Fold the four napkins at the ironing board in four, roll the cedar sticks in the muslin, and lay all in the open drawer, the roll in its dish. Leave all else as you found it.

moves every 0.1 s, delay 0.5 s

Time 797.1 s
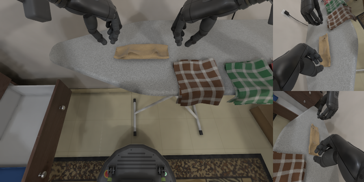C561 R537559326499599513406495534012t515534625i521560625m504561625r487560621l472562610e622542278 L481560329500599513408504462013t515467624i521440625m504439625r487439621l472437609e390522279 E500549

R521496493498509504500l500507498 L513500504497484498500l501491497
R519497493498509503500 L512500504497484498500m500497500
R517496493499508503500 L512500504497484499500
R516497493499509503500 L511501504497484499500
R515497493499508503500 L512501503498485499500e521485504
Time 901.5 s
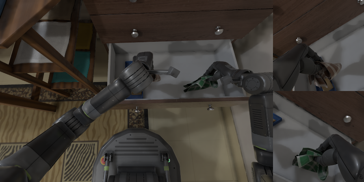C573 R584640312480598499493499600000t515535626i522549625m503549627r488547621l473548609e601608212 L514622314520598505498506400000t516463626i523449626m504449627r487453622l472451609e438615254 E500549

R498516500498500499500
R499514502498500500500
R499514505497500500500
R499513508497500500500
R498513510497500500500
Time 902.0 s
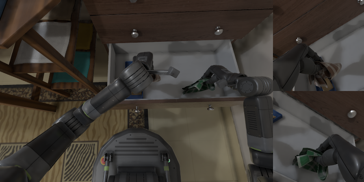C573 R584647311480598498493500600000t515535626i522549625m503549627r488547621l473548609e599609211 L514622314520598505498506400000t516463626i523449626m504449627r487453622l472451609e438615254 E500549

R498513511498500500500
R499512512498500499500
R499512513497500499500
R499512512497500500500
R498513511497500500500
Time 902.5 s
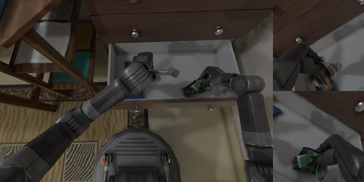C573 R584654313480598494493505600000t515535626i522549625m503549627r488547621l473548609e598610214 L514622314520598505498506400000t516463626i523449626m504449627r487453622l472451609e438615254 E500549

R499512510497500500500
R499512511497500499500
R499512511497500499500
R498512510497500500500
R499511510497500500500
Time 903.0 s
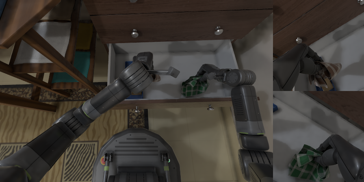C573 R584660319480597489493510599000t515535626i522549625m503549627r488547621l473548609e596611222 L514622314520598505498506400000t516463626i523449626m504449627r487453622l472451609e438615254 E500549

R499511511498500500500
R499512511498500500500
R499512511497500500500
R498512511496500499500
R498511511496500499500
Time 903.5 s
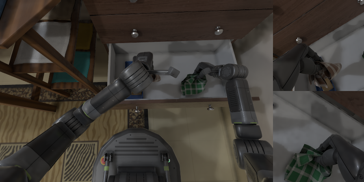C573 R584667325480597483493516599000t515535626i522549625m503549627r488547621l473548609e594611231 L514622314520598505498506400000t516463626i523449626m504449627r487453622l472451609e438615254 E500549

R499511510496500500500
R499510511496500500500
R499509510496500500500
R499506507497500499500
R499504504498500499500
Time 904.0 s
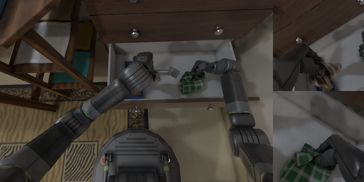C573 R584673331480595478493521597000t515535626i522549625m503549627r488547621l473548609e591611240 L514622314520598505498506400000t516463626i523449626m504449627r487453622l472451609e438615254 E500549

hold
R499501500
hold
hold
hold
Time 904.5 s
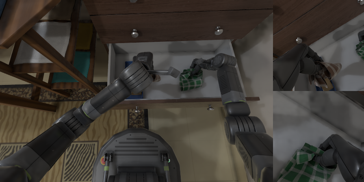C573 R584678335481594471493528596000t515535626i522549625m503549627r488547621l473548609e587609250 L514622314520598505498506400000t516463626i523449626m504449627r487453622l472451609e438614254 E500549

hold
R499499498499500500500
R500499498
hold
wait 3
R499499500
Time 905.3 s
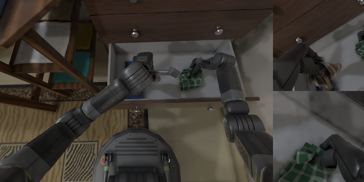C573 R584678336481593470493529595000t515535626i522549625m503549627r488547621l473548609e587608251 L514622314520598505498506400000t516463626i523449626m504449627r487453622l472451609e438615254 E500549

R499500502501500500500
R498500504
R498500505
R499499506
R499500507501500500500
R499500507
R499500506
R499499504501500499500
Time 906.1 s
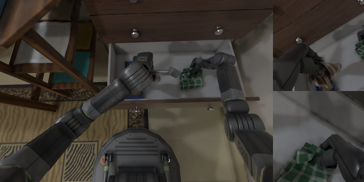C573 R584678337480594471494528596000t515535626i522549625m503549627r488547621l473548609e587608252 L514622314520598505498506400000t516463626i523449626m504449627r487453622l472451609e438615254 E500549

R499499503
hold
hold
hold
hold
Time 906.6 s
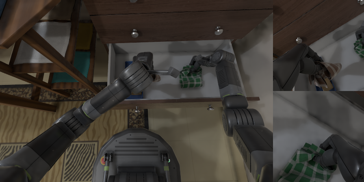C573 R584678341480594472493528596000t515535626i522549625m503549627r488547621l473548609e585606256 L514622314520598505498506400000t516463626i523449626m504449627r487453622l472451609e438615254 E500549

R499499499t502518494i498492497m501495497r500501501l499502500
R499499500501500500500t501507497i499505501m501506499r499509501l498508501
R499499501t500493499i499516501m501514500r499519501l498520501
R500499501502500501500t500486499i500520501m501522499r499524501l499521500
R500498502502500501500t500483500i500519500m500518500r501514500l501514499
R500498502502500500500t500490500i500511499m500511499r501509499l501507499
R499499503502500500500l502505499
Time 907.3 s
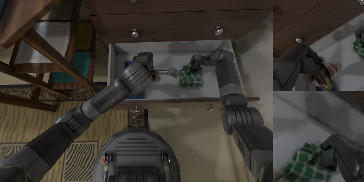C573 R584678342481594472494527596000t515535626i522549625m503549627r488547622l473549609e585606257 L514622314520598505498506400000t516463626i523449626m504449627r487453622l472451609e438615254 E500549

R500499503503500500500i500501499l501504500
R500498503503500500500
R500498502503500500500
R500498502
R500499502502500500500
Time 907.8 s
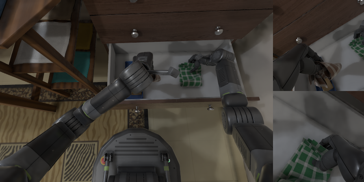C573 R584678344480595475493524597035t515522624i521571626m504571626r487570622l471570609e585606258 L514622314520598505498506400000t516463626i523449626m504449627r487453622l472451609e438615254 E500549

R500498503502500500500
R500498503503500500500
R500498503
R500499502502500500500
R499498502502499500500
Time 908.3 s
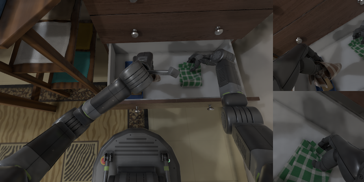C573 R584678346480596479493520598036t515521624i521572626m504572625r487573622l472575609e584606258 L514622314520598505498506400000t516463626i523449626m504449627r487453622l472451609e438615254 E500549

R500498501502500499500
R500498500502500499500
R500499499
R499499499
hold
